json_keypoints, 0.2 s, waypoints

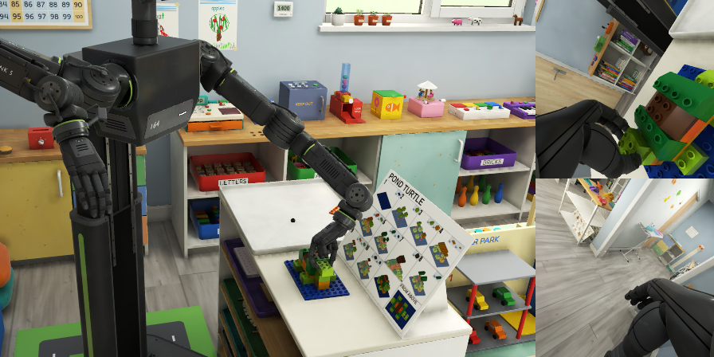R 278 -442 420, -1 0 -100, 92 -39 -1, 81, tips 13 -10 103, 18 89 104, 3 90 105, -11 90 102, -24 88 86. L 542 112 77, 19 -21 -96, 74 67 0, 26, tips 13 -22 104, 19 -60 105, 5 -60 105, -8 -36 47, -18 -35 43. Base. Camera 1008 -1177 910, -41 82 -40, 88 47 5
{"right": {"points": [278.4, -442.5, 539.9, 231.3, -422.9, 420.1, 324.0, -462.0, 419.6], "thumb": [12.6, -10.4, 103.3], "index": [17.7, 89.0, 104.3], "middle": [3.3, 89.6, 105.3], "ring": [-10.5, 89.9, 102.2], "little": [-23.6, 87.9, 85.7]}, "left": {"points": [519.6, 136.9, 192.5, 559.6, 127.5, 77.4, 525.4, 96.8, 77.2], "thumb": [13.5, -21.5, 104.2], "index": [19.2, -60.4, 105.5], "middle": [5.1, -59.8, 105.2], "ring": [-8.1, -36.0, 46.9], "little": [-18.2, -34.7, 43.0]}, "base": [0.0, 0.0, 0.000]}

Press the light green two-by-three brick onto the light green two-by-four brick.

{"right": {"points": [278.3, -442.2, 540.0, 231.3, -422.7, 420.2, 324.0, -461.8, 419.7], "thumb": [12.5, -10.3, 103.3]}, "left": {"points": [519.0, 137.4, 190.8, 553.6, 123.2, 75.7, 530.3, 102.2, 75.6], "thumb": [16.1, -46.1, 95.3], "index": [18.0, -47.5, 102.4], "middle": [4.7, -48.3, 101.2], "ring": [-8.2, -35.8, 47.0], "little": [-17.9, -34.7, 43.0]}}
